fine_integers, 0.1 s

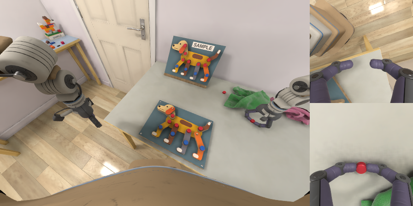R 370 -569 -3, 0 0 -100, 81 58 0, 15, tips 0 -16 128, 0 15 129. L 314 269 123, 0 0 -100, 70 71 0, 31, tips 0 24 130, 0 -23 131. Base. Head 0 53. Camera 97 -1 555, 59 0 -80, 0 -100 0
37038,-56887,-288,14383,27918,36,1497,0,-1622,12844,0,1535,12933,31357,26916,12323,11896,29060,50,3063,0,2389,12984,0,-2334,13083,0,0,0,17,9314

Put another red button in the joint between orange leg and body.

37052,-56788,115,14324,27956,41,0,0,-1138,12682,0,772,12634,31353,26910,12322,11892,29059,43,3102,0,2396,12983,0,-2345,13074,1,6,4,35,9308
